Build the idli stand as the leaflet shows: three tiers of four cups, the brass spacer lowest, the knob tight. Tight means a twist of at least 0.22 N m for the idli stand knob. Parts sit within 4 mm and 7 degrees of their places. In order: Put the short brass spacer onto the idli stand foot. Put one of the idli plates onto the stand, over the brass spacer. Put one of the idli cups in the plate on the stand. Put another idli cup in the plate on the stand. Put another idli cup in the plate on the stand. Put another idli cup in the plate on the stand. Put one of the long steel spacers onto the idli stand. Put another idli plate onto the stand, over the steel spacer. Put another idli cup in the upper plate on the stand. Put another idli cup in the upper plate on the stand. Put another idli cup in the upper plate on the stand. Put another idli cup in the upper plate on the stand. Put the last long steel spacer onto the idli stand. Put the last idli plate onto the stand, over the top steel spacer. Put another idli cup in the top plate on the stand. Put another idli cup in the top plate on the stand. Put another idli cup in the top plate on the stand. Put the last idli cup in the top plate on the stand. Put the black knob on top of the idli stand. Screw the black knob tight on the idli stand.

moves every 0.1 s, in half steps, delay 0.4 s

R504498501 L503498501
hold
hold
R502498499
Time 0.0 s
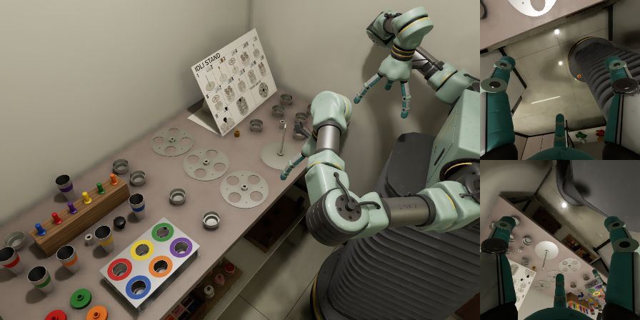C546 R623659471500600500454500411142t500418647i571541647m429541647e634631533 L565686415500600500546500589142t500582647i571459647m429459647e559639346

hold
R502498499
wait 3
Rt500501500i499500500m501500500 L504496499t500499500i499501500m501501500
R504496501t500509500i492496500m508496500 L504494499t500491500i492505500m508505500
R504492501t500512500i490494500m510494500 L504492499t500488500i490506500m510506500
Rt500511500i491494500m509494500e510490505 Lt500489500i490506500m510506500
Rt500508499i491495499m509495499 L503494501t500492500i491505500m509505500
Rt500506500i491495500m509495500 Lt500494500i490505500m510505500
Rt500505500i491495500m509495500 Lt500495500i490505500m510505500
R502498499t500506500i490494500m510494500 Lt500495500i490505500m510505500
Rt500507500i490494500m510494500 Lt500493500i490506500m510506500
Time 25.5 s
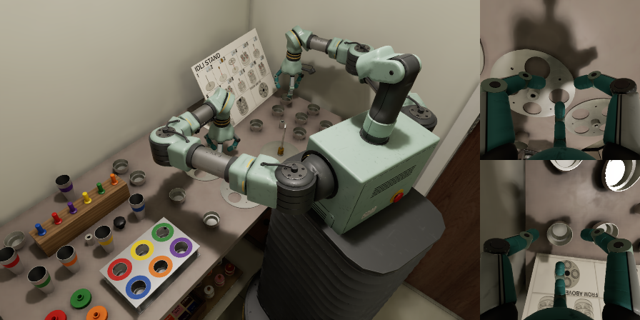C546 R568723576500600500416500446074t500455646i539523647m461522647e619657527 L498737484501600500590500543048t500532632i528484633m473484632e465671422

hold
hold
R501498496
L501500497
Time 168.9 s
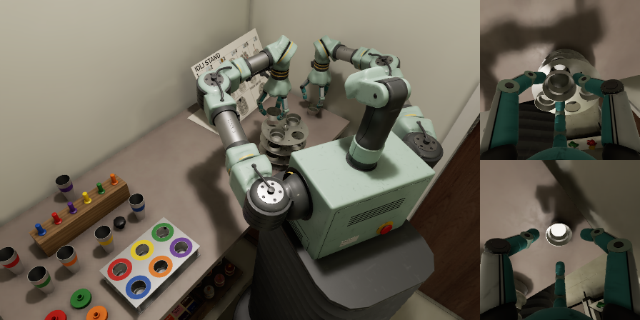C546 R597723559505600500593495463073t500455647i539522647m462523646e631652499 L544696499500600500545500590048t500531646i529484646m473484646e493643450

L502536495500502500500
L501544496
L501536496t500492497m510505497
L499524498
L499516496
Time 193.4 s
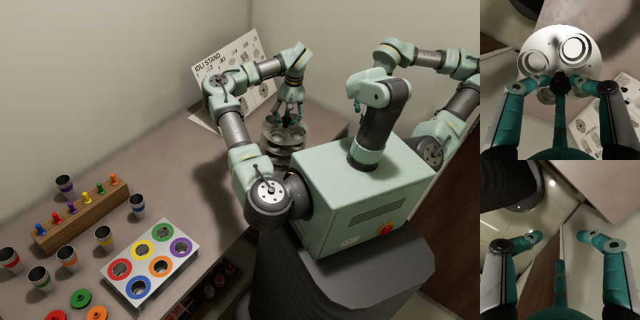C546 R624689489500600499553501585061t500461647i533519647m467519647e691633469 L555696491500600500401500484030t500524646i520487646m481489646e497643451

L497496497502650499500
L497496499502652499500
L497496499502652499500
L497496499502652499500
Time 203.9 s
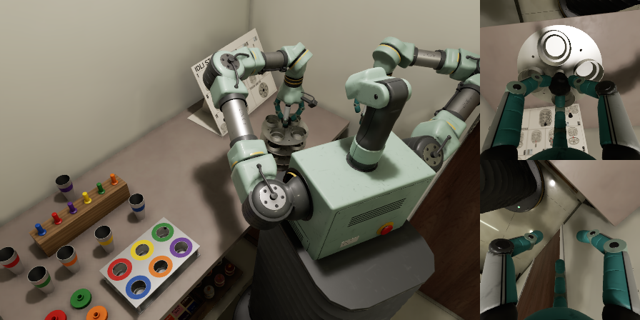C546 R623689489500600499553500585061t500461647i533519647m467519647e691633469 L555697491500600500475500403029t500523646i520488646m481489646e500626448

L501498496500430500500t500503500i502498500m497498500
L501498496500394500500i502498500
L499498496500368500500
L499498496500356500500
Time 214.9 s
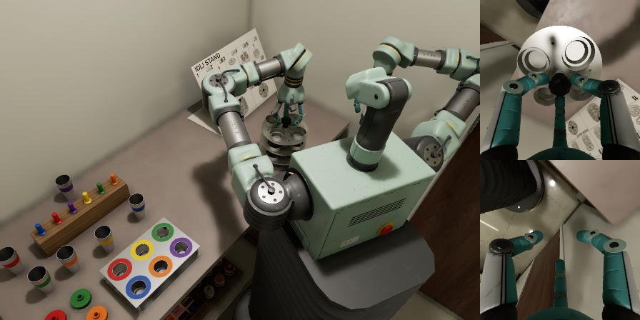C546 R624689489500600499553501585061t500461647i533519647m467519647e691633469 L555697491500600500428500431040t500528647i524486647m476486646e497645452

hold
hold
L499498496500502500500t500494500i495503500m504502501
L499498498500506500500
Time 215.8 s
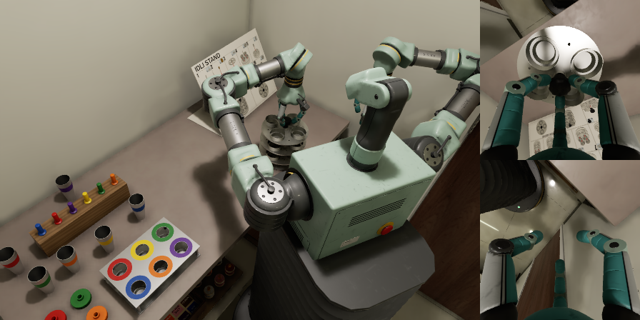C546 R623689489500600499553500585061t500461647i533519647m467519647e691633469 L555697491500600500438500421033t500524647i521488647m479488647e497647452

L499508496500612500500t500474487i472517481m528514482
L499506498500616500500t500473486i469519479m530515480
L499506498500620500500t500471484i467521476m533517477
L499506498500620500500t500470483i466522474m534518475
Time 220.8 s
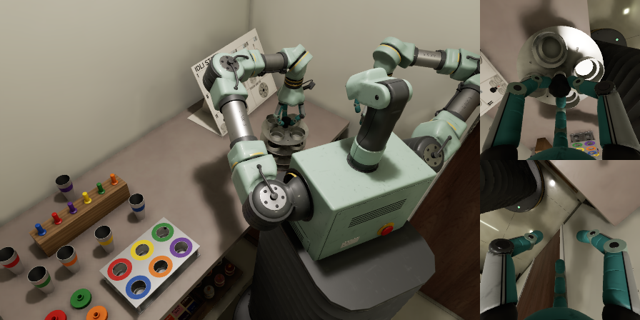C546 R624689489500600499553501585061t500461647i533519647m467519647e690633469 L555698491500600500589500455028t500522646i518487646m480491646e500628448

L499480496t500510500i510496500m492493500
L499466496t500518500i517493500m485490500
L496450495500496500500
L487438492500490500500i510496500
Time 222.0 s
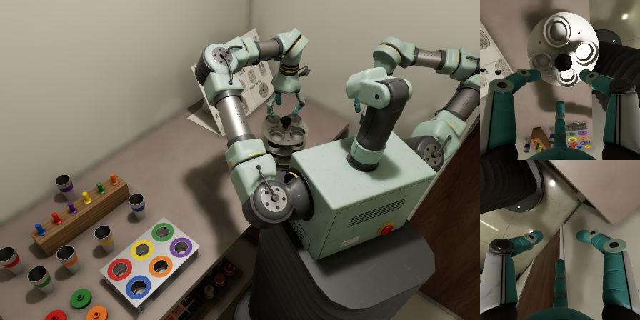C546 R624689489500600499553501585061t500461647i533519647m467519647e690633469 L545682487500600500594500466070t500543646i537478646m463479646e490617439

L421462463498472501500
L441472472498474501500
L464482481500480500500
L481490490
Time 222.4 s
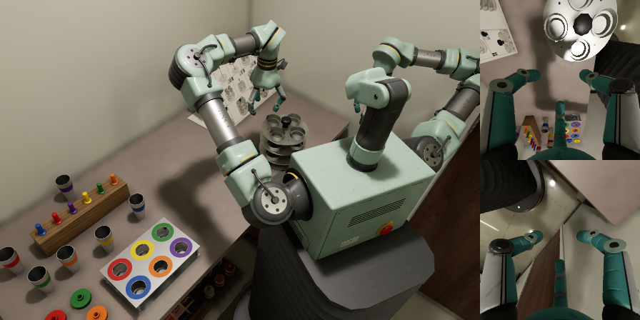C546 R623689489500600499552501585061t500461647i533519647m467519647e691633469 L528675481500600500598500481070t500543646i537478646m463479646e477613428

hold
hold
hold
hold
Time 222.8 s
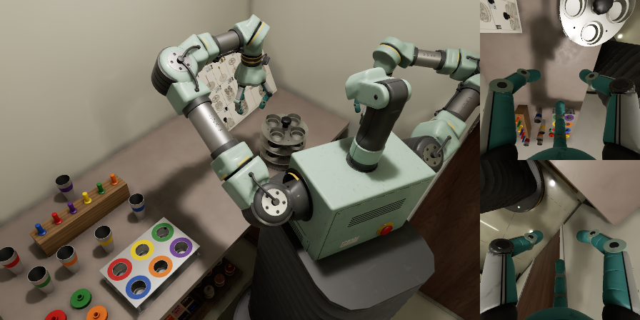C546 R623689489500600499553500585061t500461647i533519647m467519647e691633469 L519671476500600500600500494070t500543646i537478646m463479646e472612423

hold
hold
hold
hold
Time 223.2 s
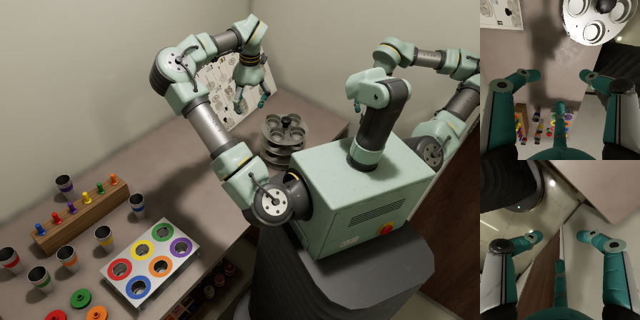C546 R624689489500600499553501585061t500461647i533519647m467519647e691633469 L518671476500600500600500496070t500543646i537478646m463479646e472611423

hold
hold
hold
hold
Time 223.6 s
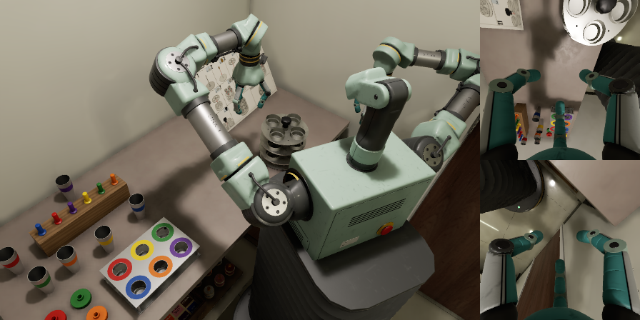C546 R623689489500600499553501585061t500461647i533519647m467519647e691633469 L518671476500600500600500496070t500543646i537478646m463479646e472611423

hold
hold
hold
hold
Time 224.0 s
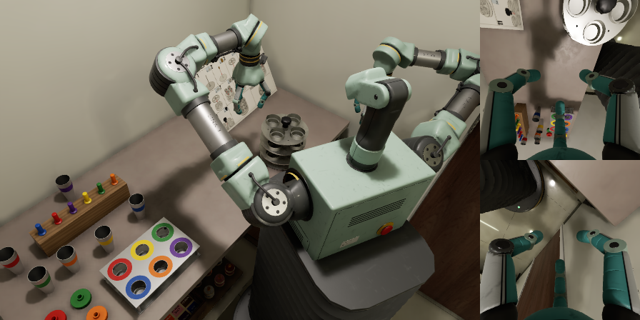C546 R623689489500600499553501585061t500461647i533519647m467519647e691633469 L518671476500600500600500496070t500543646i537478646m463479646e472611423

done
